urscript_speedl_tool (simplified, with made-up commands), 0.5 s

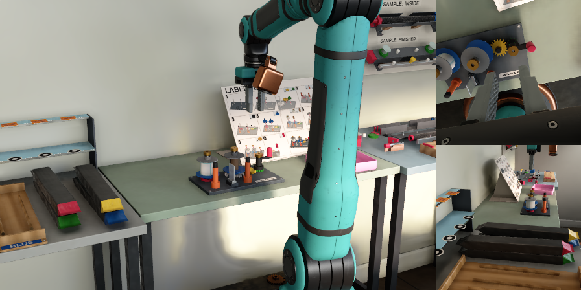R 107 366 1619, 0 100 0, 90 0 43, 26. Camera 568, 0 28 96, 100 1 0

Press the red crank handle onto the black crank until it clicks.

halt
